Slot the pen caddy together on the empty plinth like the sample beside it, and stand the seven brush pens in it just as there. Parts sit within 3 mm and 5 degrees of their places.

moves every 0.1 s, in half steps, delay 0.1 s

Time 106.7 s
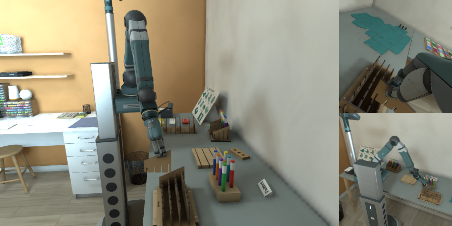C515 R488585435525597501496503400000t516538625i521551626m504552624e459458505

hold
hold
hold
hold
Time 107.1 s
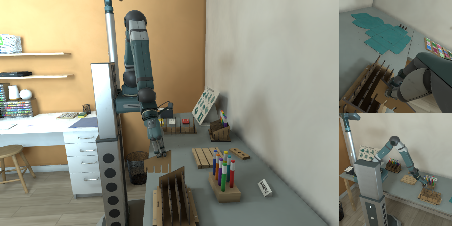C515 R488585435526597501496503400000t516538625i521551626m504552624e459458505

hold
R528488504499494498500
R556476506497490499500
R561482508497488499500
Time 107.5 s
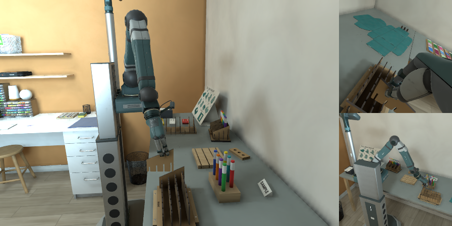C515 R494582435526597502500502400000t516538625i521551626m504552624e461457507

R553494509497490499500
R533500506
R513500502499498498500
hold
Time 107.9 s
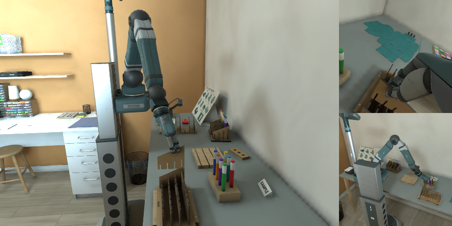C515 R501582436527596502505501400000t516538625i521551626m504552624e464457507

hold
R503522501
R502544499
R502552499
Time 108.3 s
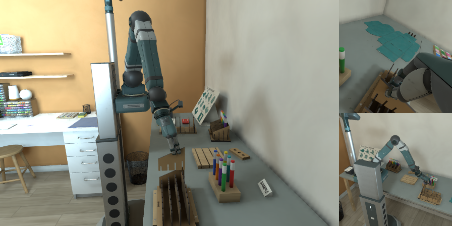C515 R501586437527596502505501400000t516538625i521551626m504552624e465460504

R500550500
R500550500
R500548500
R500548500
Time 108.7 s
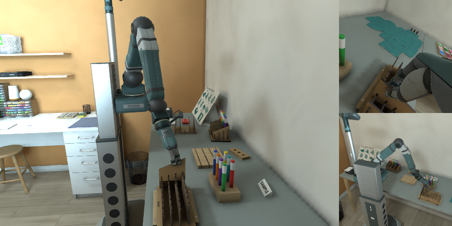C515 R501597436527596502505501400000t516538625i521551626m504552624e468467498

R498548501
R498542501
R500534500
R500522500
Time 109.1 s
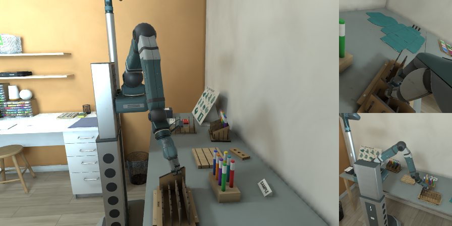C515 R501606436527596502505501400000t516538625i521551626m504552624e470474493

Rt504520492m501494496
hold
hold
R498498501t503516495i499495498m500495498
R498496501t501506498i500498499m500498499
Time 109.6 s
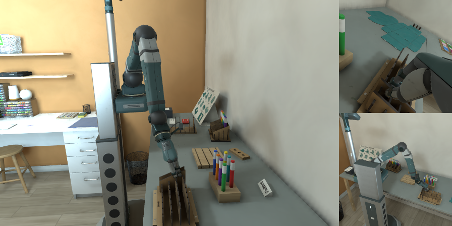C515 R501607436527596502505501400000t516538625i521551626m505552623e470475492

Rt500499500i500501500m500501500
R500498500t500497500i500503501m500503500
Rt501496500i500506501m500505500
Rt500497499i500510500m500507501
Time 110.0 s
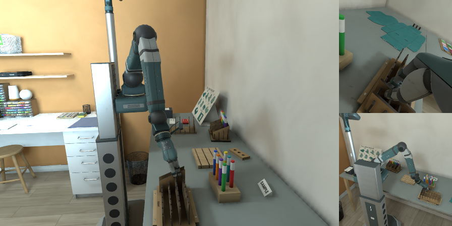C515 R501607436527596502505501400003t515535625i521553626m505554623e470475492

Rt500499499i500509499m499503501
Ri500505499m499501502
R500484500t500499500i500503499m499502501
R500456500
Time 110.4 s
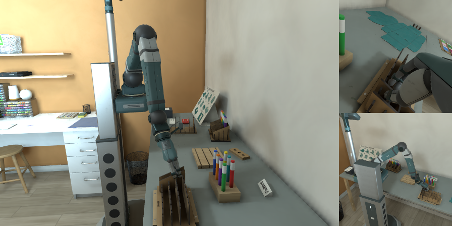C515 R501607436527596502505501400011t516533624i521561626m504559625e470474493

R512436513500498500500
R533428534500492500500m500501500
R558442558499486498500
R576474583501480497500
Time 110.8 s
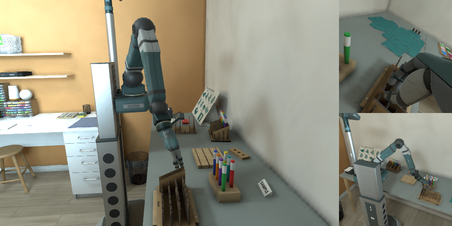C515 R506593441528596503509500400013t516532625i521561625m504561625e470463503

R585496597501476497500
R583500606501476496500
R577500612501476496500
R570500619501474496500
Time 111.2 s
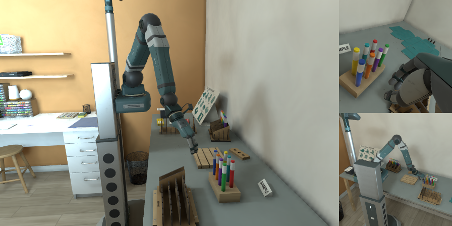C515 R523591462529595508526500403013t516532625i521561625m504561625e478460512

R564500620501474497500
R561502623503474497500
R558502627503472495500
R556500627503472495500
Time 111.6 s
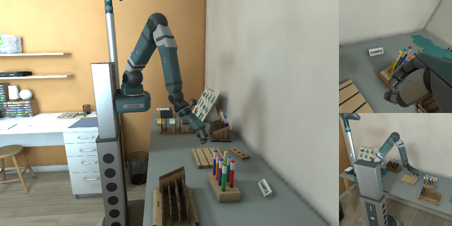C515 R535591488529595514545500410013t516532625i521561625m504561625e486458523

R556500627503472495500
R554500628503470497500
R554502628503470497500
R555502630503470497500
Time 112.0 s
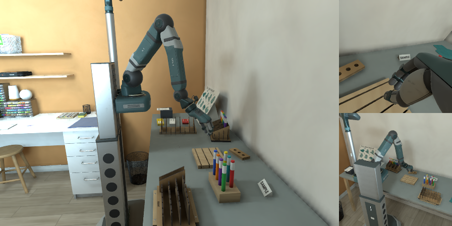C515 R546591515527594522563500422013t516532625i521561625m504561625e493458535

R551500631505470496500
R549500631505470496500
R547500632503470497500
R545500633505470496500
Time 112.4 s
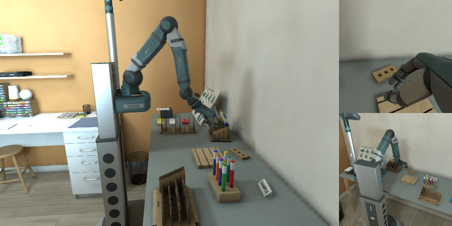C515 R557591542523593529579500438013t516532625i521561625m504561625e498459548

R541500634505472496500
R537502633506472498500
R534502636506474498500
R529500635506474498500
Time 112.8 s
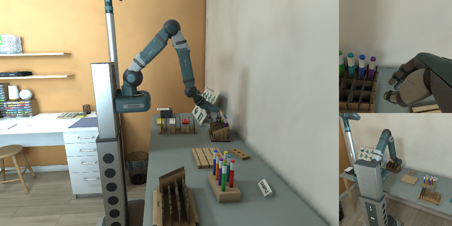C515 R565591570518592536590500456013t516532625i521561625m504561625e501461561

R521500636504474499500
R515500638504474499500
R508500636504476499500
R501500632504478499500
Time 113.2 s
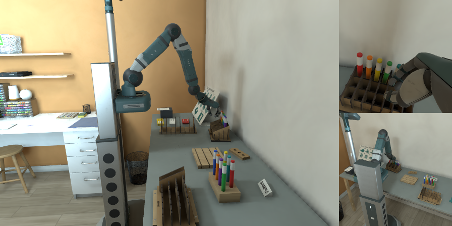C515 R569591598511590541597500474013t516532625i521561625m504561625e502464574

R497500612504480499500
R494500581504486499500
R494502550502492499500
R497500524502496499500
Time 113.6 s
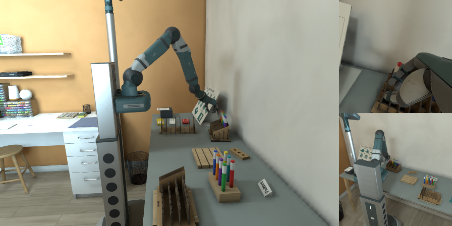C515 R568591619506590544599500487013t516532625i521561625m504561625e501466582

hold
hold
hold
B496500502
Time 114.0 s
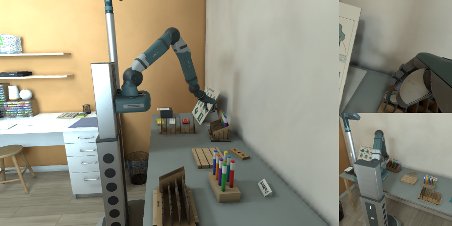C515 R568591621506589545599500488013t516532625i521561625m504561625e501466582

B483500507
B468500514
B457499519
B454499520
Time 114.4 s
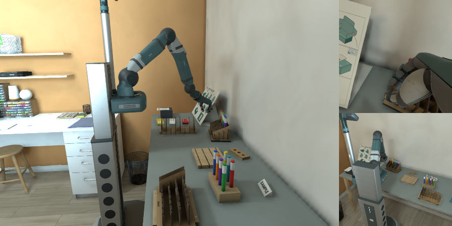C515 R553591624504589545600500491013t516532625i521561625m504561625e488466583

B461499516
B476500509
hold
hold
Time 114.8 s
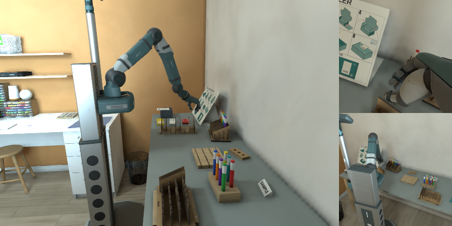C515 R539591626503589545600500494013t516532625i521561625m504561625e476466583

hold
hold
hold
hold
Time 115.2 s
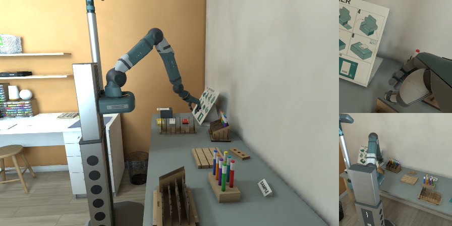C515 R540591626503589545600500494013t516532625i521561625m504561625e476466583

hold
hold
R497518499
R497542497
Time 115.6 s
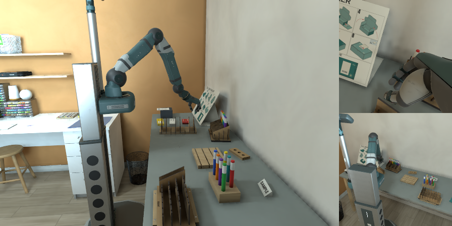C515 R540593626503589545600500494013t516532625i521561625m504561625e477467584

R497560497498498501500
R497566499
R497556499
R499540498t499506500i500495500m500495500
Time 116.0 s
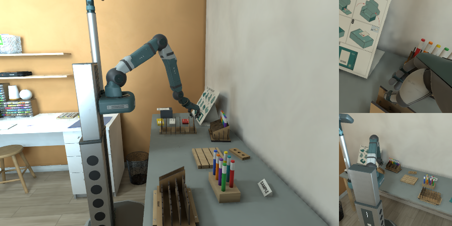C515 R539606626502590544600500495013t516532625i521561625m504561625e484477587

R499522498
R499510498t500506500i500495500m500495500
Rt500506500i500495500m500495500
Rt500506499i500495500m500495500
